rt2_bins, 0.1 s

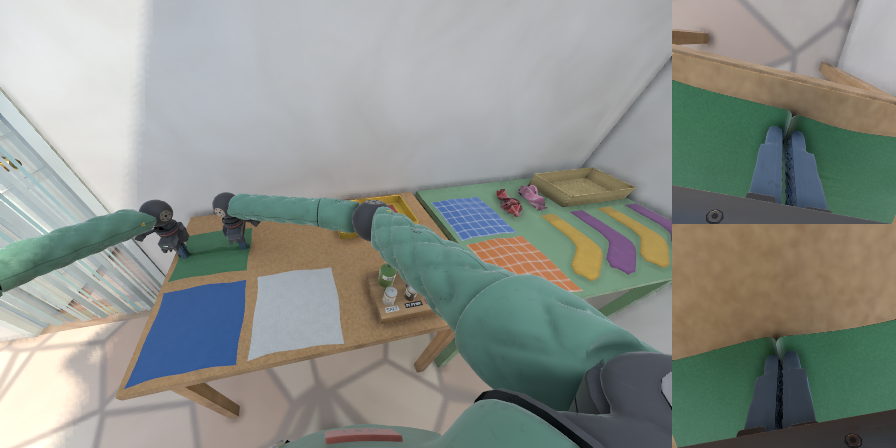R 819 223 13, 0 -1 -100, -100 0 0, 2. L 821 444 13, 0 0 -100, 100 -1 0, 5. Base. Head -12 42. Camera 145 -12 695, 72 -16 -68, -21 -98 1

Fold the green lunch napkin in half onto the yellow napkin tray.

0 128 128 128 128 128 128 255 129 128 130 128 128 128 239 128 128 128 128 128
